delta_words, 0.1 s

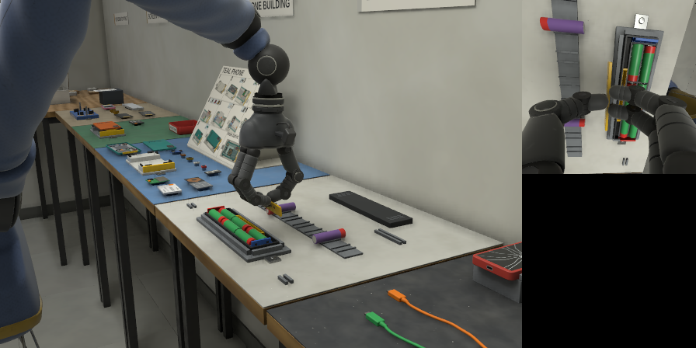R -1 338 1061, -5 100 -4, -89 -6 -45, 0, tips 0 -12 158, 15 9 160, -15 10 160. Base. Camera 402, -1 25 97, 100 3 0

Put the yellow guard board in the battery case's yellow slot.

R left 25 down 12 away 5 tipleft 1t500504498i500497499m500497498 B500500500
